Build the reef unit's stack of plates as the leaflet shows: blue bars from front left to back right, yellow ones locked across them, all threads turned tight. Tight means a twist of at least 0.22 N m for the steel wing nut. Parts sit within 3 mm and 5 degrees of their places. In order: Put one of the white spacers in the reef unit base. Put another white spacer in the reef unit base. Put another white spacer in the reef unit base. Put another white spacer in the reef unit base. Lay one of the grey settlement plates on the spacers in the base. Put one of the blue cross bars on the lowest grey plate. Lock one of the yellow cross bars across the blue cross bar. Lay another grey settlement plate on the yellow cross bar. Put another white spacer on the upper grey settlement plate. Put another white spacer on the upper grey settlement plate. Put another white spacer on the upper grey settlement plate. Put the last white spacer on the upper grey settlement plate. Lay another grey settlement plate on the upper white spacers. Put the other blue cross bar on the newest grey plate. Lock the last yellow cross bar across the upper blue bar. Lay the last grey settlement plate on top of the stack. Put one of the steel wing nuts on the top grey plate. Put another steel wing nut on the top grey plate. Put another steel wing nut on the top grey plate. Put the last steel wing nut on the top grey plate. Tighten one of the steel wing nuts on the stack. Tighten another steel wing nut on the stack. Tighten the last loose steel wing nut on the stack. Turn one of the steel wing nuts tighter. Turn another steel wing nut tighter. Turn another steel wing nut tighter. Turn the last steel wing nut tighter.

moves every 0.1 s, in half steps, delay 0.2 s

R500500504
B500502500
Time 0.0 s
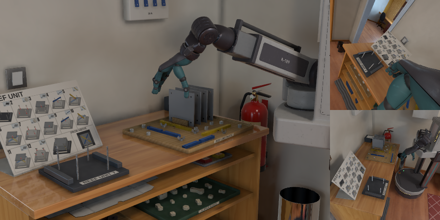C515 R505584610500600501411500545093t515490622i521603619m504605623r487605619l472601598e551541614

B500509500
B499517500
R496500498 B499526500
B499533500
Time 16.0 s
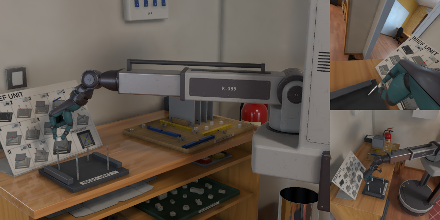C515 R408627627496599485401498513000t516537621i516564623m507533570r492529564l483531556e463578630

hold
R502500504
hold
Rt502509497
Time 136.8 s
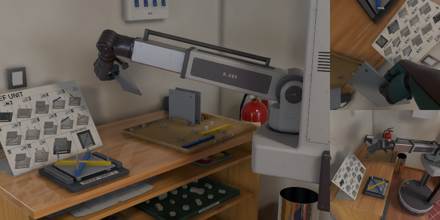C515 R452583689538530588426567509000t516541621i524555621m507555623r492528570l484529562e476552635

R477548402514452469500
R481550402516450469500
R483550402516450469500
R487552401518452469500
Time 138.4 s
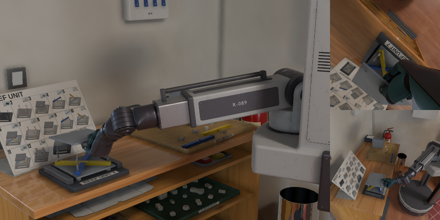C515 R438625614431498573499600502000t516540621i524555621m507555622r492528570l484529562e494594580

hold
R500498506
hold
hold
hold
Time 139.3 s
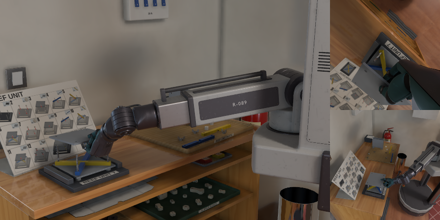C515 R438625614431498573500600502000t516540621i524555621m507555622r492528570l484529562e494595580

R500512500
hold
hold
R500500502
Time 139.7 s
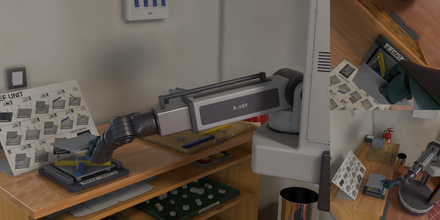C515 R438631614432497573501600505000t516540621i524555621m507555622r492528570l484529562e494599579

R498502502
R498504502502500502500
R500506504
R500508502
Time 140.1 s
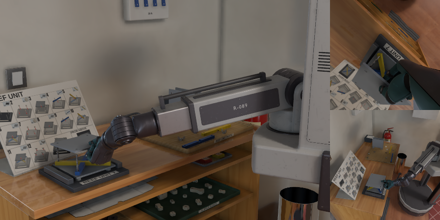C515 R438631614432497573501600505000t516540621i524555621m507555622r492528570l484529562e494599579

R500510502
R500522502
R500534504
R500536502
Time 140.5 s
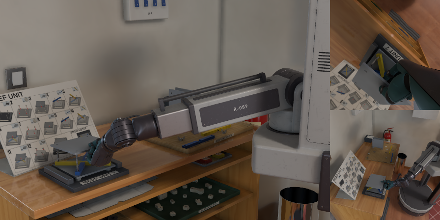C515 R438633614432496573500600506000t516540621i524555621m507555622r492528570l484529562e494601579

R500532502
R500520502
hold
hold
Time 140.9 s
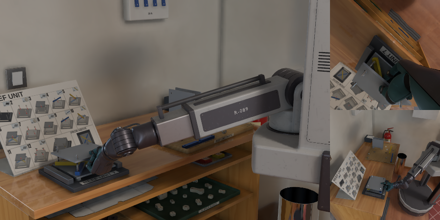C515 R438640614432496573500600506000t516540621i524555621m507555622r492528570l484529562e493608579

hold
R504492496490500495500t502522489i498489496m499489494r500500499l500500501
R509484493481500491500t500499500i500501500m500500499r500500499l500500499
R511490493477500486500m500501500r500500499l501500500
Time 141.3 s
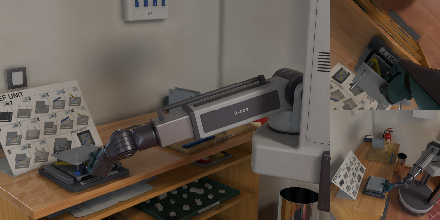C515 R438641614432496573500600506000t516540621i524555621m507555622r492528570l484529562e493608579

R513500491477500484500r500500499l501500500
R506504494479500482500t500500499i499500500m499500499r499500500l500500501
R502506500479500480500t500499499m499500499r499500500
R498506502477500480500t500495500i500504501m500504500r500500501
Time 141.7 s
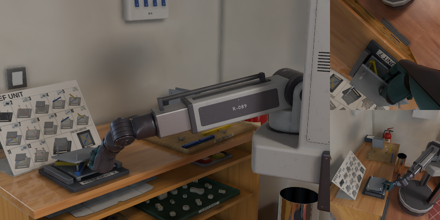C515 R440640612432514572510599490004t516538621i524557622m507557623r492528570l484529561e493600581

R500508502477500480500t500492500i500508501m500508500r500501503l500501503
R500506500479500480500t499493501i500509501m500509500l500502505
R500506498479500480500m499508500r500501503l500502505
R504506496481500483500r500501503l500501504
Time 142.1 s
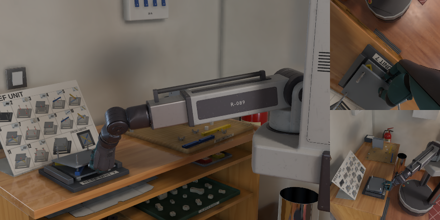C515 R441643612436535568524594474013t516534621i524562623m507562623r492528571l483529562e488595586

R509502493485500487500m499500500r500501503l500500504
R515498487i499498500m500497500l500501502
R519490483498502498500r499501502l500501502
R517464483i500497500m500497500l500501502
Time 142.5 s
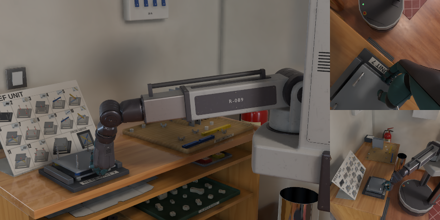C515 R442645610442552562536585462025t515530622i524569623m506570623r492530576l482531567e483591589

R515438485m500498500l500501502
R513422489
R511420491
R509436493
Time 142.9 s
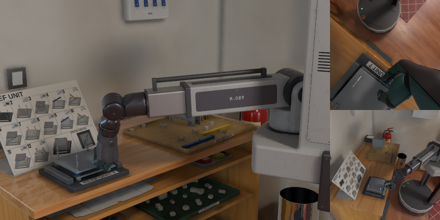C515 R446639606443553562536585461022t515530622i523566623m506566623r491531578l482532569e487585586

R506456494500500500500
R502478500
R500492502
hold
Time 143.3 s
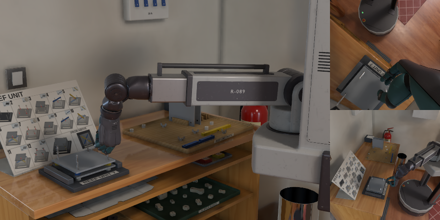C515 R448623603443553562536585461021t515530622i524565623m506565623r491531578l482532570e489573585

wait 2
Rt500496501i500506500m500497499
Rt500484503i498518500m499490494
Rt499471502i497530498m499479480
Rt500469500i494531496m500477472
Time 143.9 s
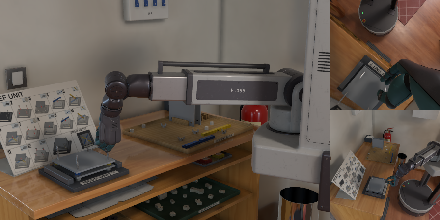C515 R448622603443553562536585461022t515529622i524566623m506565623r491531578l482532570e489572585

Rt500475497i494521495m501485475
Ri495510497m501492484
Rt500494499m501496491
Rt500498500
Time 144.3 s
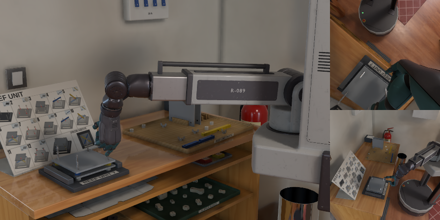C515 R448622603443553562536585461059t515496623i518600620m505540596r491531578l482532570e489572585

R500500506t500503500i500498500
R500496524496510502500t500507500i500495502m500500499
R501492546494520506500t500510500i500493502
R502488574489532509500t500510500i499492503
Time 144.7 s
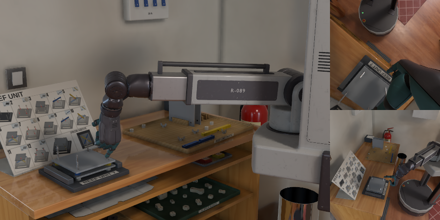C515 R448622603443553562536585461065t515490622i516603619m506536587r491531578l482532570e489572585

R505484597485544511500t500511500i499492502
R506480611483550513500t500511500i500492502
R507480617483552513500t500510500i500491502
R511480617485552513500t500507500i500490501
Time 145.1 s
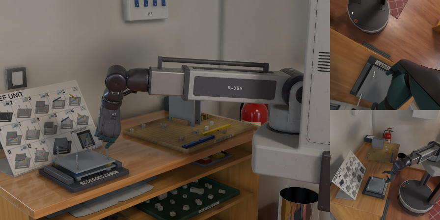C515 R450620619455555570520583448047t515503622i515594621m506536587r491531578l482532570e488570598

R515480617485554515500t500506500i500489501
R523480620485556517500i500489500
R527482616485554515500t500504500i500489500
R533482617485554515500t500505500
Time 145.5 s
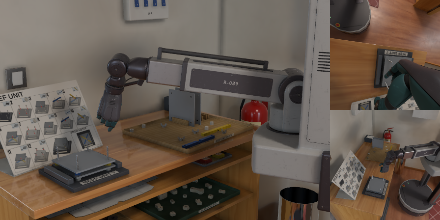C515 R453615645479562576487575436031t515513622i515582623m506536587r491531578l482532570e488565621

R537482617485554515500t500507500i500494500
R542484615485556517500t500507500
R546486612487556517500t500503500
R552486612487556517500t501508497i501488498m500499498r500500498l501500499
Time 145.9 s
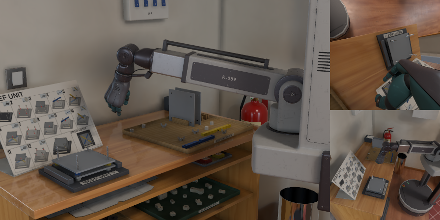C515 R460612667500569573456565438021t515518622i515571623m506536587r491531578l482532570e493561644

R554486612487556517500t500503500i499500500m499500500r500500499l500500501
R558488609487556519500i500503500m500500501
R564488607487556519500
R568490603487554519500
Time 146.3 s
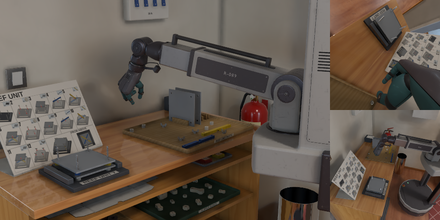C515 R472609691519578559425551457008t515526621i516563622m506536586r491531578l482532569e503558666

R573492602487554519500
R577492598489554519500
R579492596489556519500
R581494592489554519500
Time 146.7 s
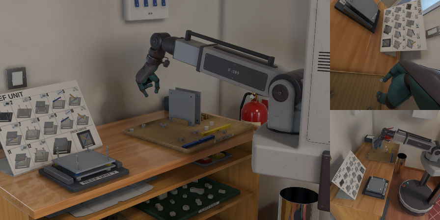C515 R487607714528588539407535489012t515526622i515569623m506536587r491531578l481532570e518556686

R587494591488554521500
R590494585490552521500
R594496581490552521500
R597496577490552521500
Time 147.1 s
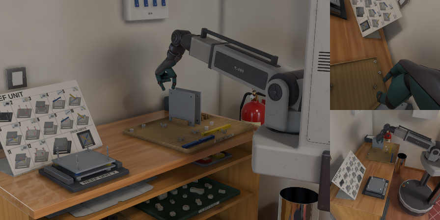C515 R507606736525596516407519531012t515526622i515569623m506536587r491531578l481532570e535556702

R601496574490552521500
R601496568492550521500
R603496566492548521500
R602506560492546521500
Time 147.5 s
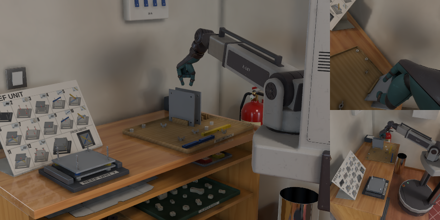C515 R526605751513599502421509561012t515526622i515569623m506536587r491531578l481532570e556556715

R594520555495544520500
R571544541497534516500
R546570528497522510500
R523584512498512504500
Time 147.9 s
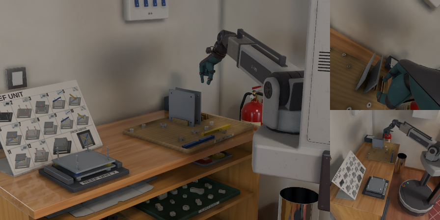C515 R551606766492599494451502587012t515526622i515569623m506536587r491531578l481532570e577559722

R506588504
R498586500
R498584500
R498584500
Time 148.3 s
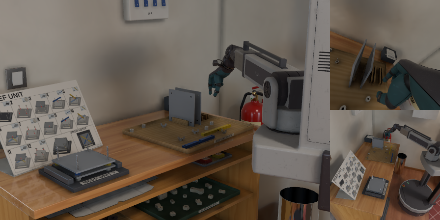C515 R558621769486599493461501592012t515526622i515569623m506536587r491531578l481532570e583574724

R498582500
R498566500
R498546500
R498522500
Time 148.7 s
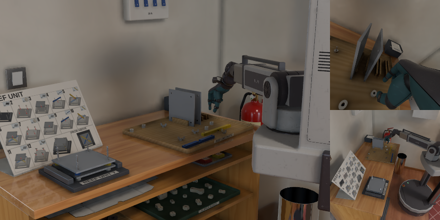C515 R558642769486599493461501592012t515526622i515569623m506536587r491531578l481532570e583590724

R498506500
hold
hold
hold
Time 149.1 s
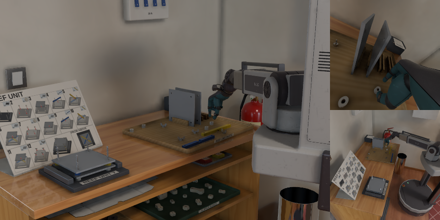C515 R558648769486599493461501592012t515526622i515569623m506536587r491531578l481532570e583595724

hold
R496500498
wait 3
R498516500
R498530500
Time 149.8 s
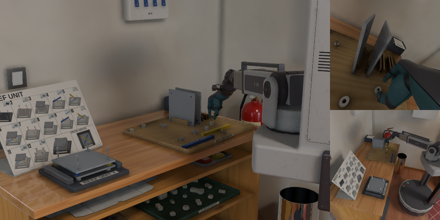C515 R558648769486599493461501592012t515526622i515569623m506536587r491531578l481532570e582595724

R498532502
R498528502
R498518500
hold
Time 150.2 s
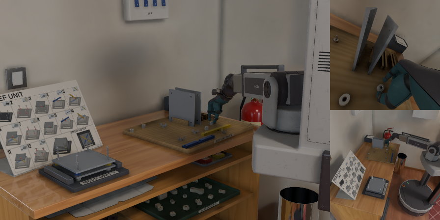C515 R558654769486599493461501592012t515526622i515569623m506536587r491531578l481532570e582599724

hold
Rt500503499i500501500
Rt500506500i500498500
hold
Rt500504500
Rt500505500i500497500
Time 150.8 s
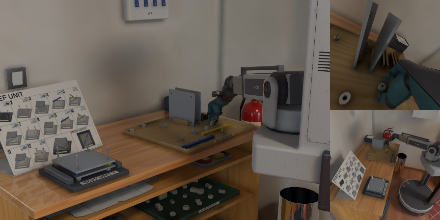C515 R558656769486599493461501592009t515528622i515569623m506536587r491531578l481532570e582601724

Rt500505500i500497500
Ri500497500
Rt500504500i501496500
Rt500502499i500497500m500500499
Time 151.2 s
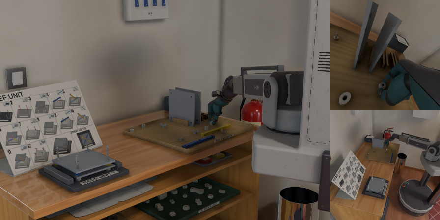C515 R558656769486599493461501592003t515534622i515566623m506536587r491531578l481532570e582601724

Rt501507497i501493499m500499497r500499498l501500499
R498502500t501511495i501489498m500498496r501499496l502499496
Rt501512495m500498496
Rt501513495i502488497m500498496r500499496l502500496
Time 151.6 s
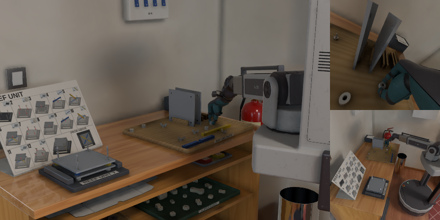C515 R558655769486599493461501592000t515536622i516564622m506536586r491531578l481532570e582601724

Rm500498496r500499496l502500496
Rm500499496r500499496l501500496
R498502500m500499496r500499496l501499496
Rm500499496r500499496l500499496
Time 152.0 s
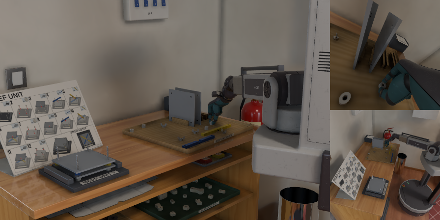C515 R558656769486599493461501592000t515536622i516563622m506533581r492530573l483531565e582601724

R498502502t502512496m500499496r500499496
Rm500499496r500499496l500500498
Rm500499496r500499496l500501498
R498502500
R498500500m500500497r500500497
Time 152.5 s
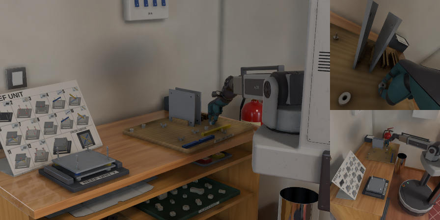C515 R558656769486599493461501592000t515536622i516563622m507532575r492528568l483530559e582601724

R498480500
R498456500
R498430500t503513495m500501498r500501498l501500500
R496410500
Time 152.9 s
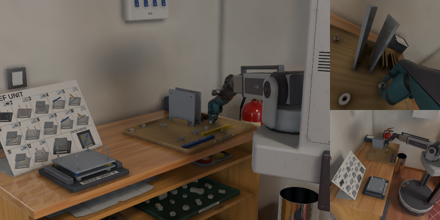C515 R558653769486599493461501592000t515536622i516563622m507532571r492528565l483531557e582600724

R490398495
R485400487500498500500
R470406474500494500500
R453418458500490500500
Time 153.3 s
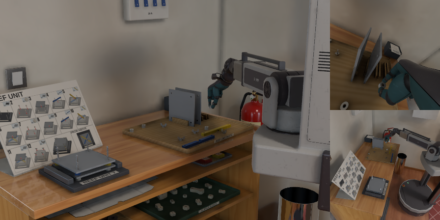C515 R557636769486599493461501592000t516536622i516563622m507533570r492528564l483531557e582584723

R438440445500488500500
R429462435500486500500
R425480430500484500500
R421492428500484500500
